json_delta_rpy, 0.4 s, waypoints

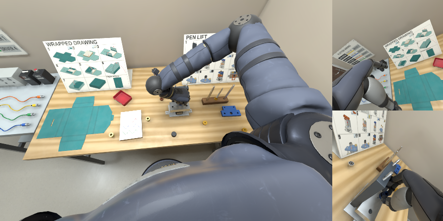R 409 -221 117, -1 -11 -99, -10 -99 11, 6, tips 15 37 124, 24 58 125, 6 57 125, -10 41 57, -22 41 51. L 508 343 457, 0 0 -100, -100 0 0, 96, tips 15 12 123, 23 -106 124, 6 -106 125, -10 -40 66, -21 -39 59. Base. Head -21 61. Camera 112 -23 643, 46 -18 -87, -36 -93 0

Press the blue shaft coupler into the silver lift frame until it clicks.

{"right": {"position": {"x": 0.6, "y": 0.1, "z": -1.8}, "rotation": {"roll": 0.3, "pitch": -0.1, "yaw": 0.0}, "grip": 0.00, "thumb": {"thumb_x": 2.0, "thumb_y": 17.0, "thumb_z": -6.1}, "index": {"index_x": -1.7, "index_y": -8.9, "index_z": -3.2}, "middle": {"middle_x": -0.2, "middle_y": -8.4, "middle_z": -4.0}, "ring": {"ring_x": 0.0, "ring_y": 2.0, "ring_z": -1.0}, "little": {"little_x": 0.4, "little_y": 0.0, "little_z": -0.2}}, "left": {"position": {"x": -0.3, "y": -0.9, "z": 0.8}, "thumb": {"thumb_x": 0.0, "thumb_y": -0.3, "thumb_z": 0.1}, "index": {"index_x": -0.6, "index_y": -0.1, "index_z": -0.1}, "middle": {"middle_x": -0.4, "middle_y": 0.0, "middle_z": 0.0}, "ring": {"ring_x": -0.1, "ring_y": 0.3, "ring_z": 0.4}, "little": {"little_x": -0.4, "little_y": 0.3, "little_z": 1.4}}, "head": {"pan": 0.8, "tilt": -0.3}}
